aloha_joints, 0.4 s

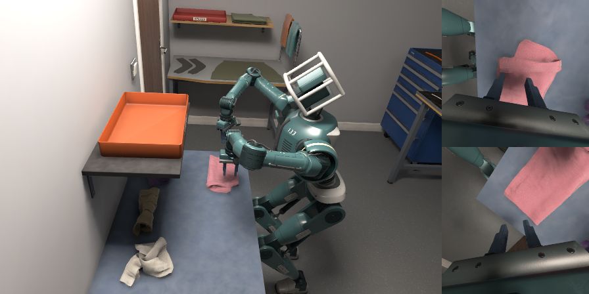R joints 116 49 -112 117 -73 79 -80, 391 -182 108, -3 5 -100, 59 81 2, 33. L joints 111 22 -112 113 -77 71 -8, 373 48 65, 0 0 -100, 100 -5 0, 42. Torso joints 254. Base. Camera 494 1252 1028, -5 -83 -56, -100 2 6
[1.940, 0.385, -1.950, 1.970, -1.336, 1.237, -0.145, 0.38, 2.032, 0.852, -1.961, 2.046, -1.272, 1.378, -1.402, 0.30, 0.254, 0.000, 0.000, 0.000]

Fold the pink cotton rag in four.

[1.906, 0.304, -1.982, 1.939, -1.369, 1.184, -0.096, 0.41, 1.992, 0.859, -1.944, 2.040, -1.326, 1.391, -1.708, 0.33, 0.253, 0.000, 0.000, 0.000]
